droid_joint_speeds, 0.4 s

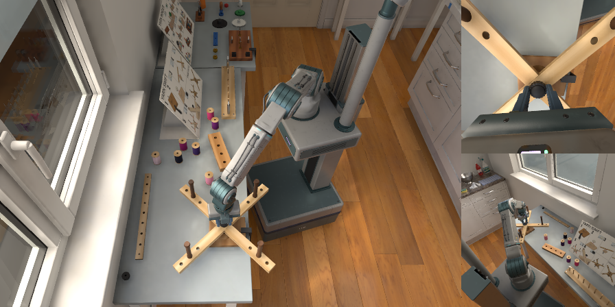R joints -49 57 -15 73 17 52 -51, 545 411 857, 0 1 -100, -99 15 0, 33. Torso joints 540. Base. Camera 701 989 2065, -18 -58 -79, -96 29 0

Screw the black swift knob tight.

[-0.25, 0.09, -0.46, -0.01, 0.47, 0.10, 1.74, 1.00, 0.001, 0.000, 0.000, 0.000]
